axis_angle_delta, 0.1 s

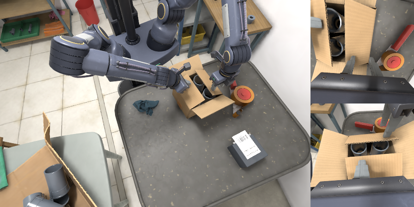R 393 125 175, 0 67 -74, 100 0 0, 0. L 478 240 182, 0 0 -100, 0 100 0, 40. Base. Camera 708 -169 867, -38 14 -91, 44 90 -5

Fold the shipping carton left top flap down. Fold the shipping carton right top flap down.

right position: 0.0 0.8 -1.6; rotation: 0.88 -0.35 0.33 0.1
left position: 0.0 -2.9 -1.1; rotation: -0.97 0.11 -0.22 0.3; gripper: 4.0
base: 0.0 0.0 0.0
